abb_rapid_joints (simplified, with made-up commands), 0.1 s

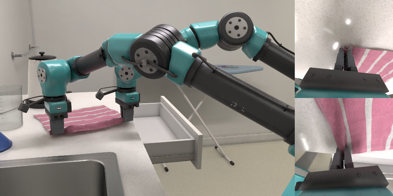R joints -32 63 65 -19 64 -25, 706 120 936, 1 -1 -100, 93 -38 1, 7. L joints 3 56 54 -21 70 72, 800 359 937, 0 0 -100, 92 -39 0, 6. Camera -2 897 1289, 60 -76 -26, -79 -62 0
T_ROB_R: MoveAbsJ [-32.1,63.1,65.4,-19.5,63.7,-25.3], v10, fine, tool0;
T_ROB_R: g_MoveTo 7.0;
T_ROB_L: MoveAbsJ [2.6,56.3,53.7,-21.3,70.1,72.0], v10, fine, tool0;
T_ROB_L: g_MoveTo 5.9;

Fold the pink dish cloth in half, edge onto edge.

T_ROB_R: MoveAbsJ [-33.1,61.3,64.7,-18.8,66.4,-25.8], v200, fine, tool0;
T_ROB_R: g_MoveTo 4.8;
T_ROB_L: MoveAbsJ [2.0,53.8,54.4,-21.1,72.1,72.3], v200, fine, tool0;
T_ROB_L: g_MoveTo 4.3;
